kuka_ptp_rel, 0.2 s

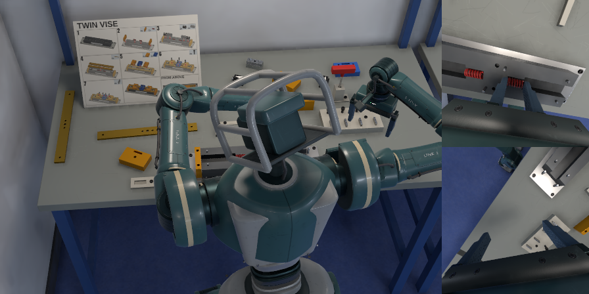R joints 124 94 -108 125 -82 105 -100, 307 -401 178, -1 0 -100, 73 68 -1, 110. L joints 101 -7 -108 86 -78 71 -101, 374 -112 65, 0 0 -100, -18 -98 0, 33. Torso joints 400. Base. Camera -715 307 1409, 64 -16 -75, -24 -97 -1

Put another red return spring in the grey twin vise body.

L: PTP_REL {A1 -0.46, A2 0.05, A3 -0.46, A4 0.00, A5 -0.43, A6 -0.45, A7 0.02}
L: GRIP(22.6)
